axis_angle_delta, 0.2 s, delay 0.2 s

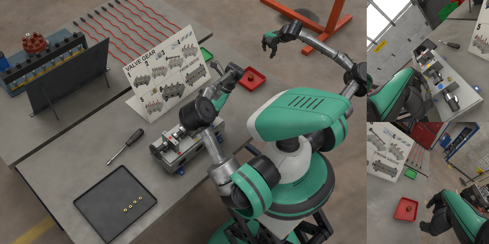R 473 -400 250, 0 0 -100, 97 -25 0, 23, tips 15 21 125, 15 73 125, 6 44 74, -10 40 66, -21 39 59. L 426 -6 171, 0 1 -100, 0 -100 -1, 0, tips 18 -35 106, 18 -56 108, 7 -45 63, -10 -43 56, -22 -42 51. Base. Camera -263 698 1404, 47 -38 -80, -65 -76 -2

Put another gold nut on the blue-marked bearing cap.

right position: -0.1 0.0 0.0; gripper: 2.3; thumb: 0.0 0.0 0.0; index: 0.0 0.0 0.0; middle: 0.0 0.0 0.0; ring: 0.0 0.0 0.0; little: 0.1 0.0 0.0
left position: -0.1 0.0 -0.3; rotation: -0.85 0.48 -0.21 0.6; gripper: 0.0; thumb: 0.0 -0.5 -0.2; index: 0.1 0.6 -0.3; middle: 0.0 0.0 0.0; ring: 0.0 0.0 0.0; little: 0.1 0.1 0.0
base: 0.0 0.0 0.0
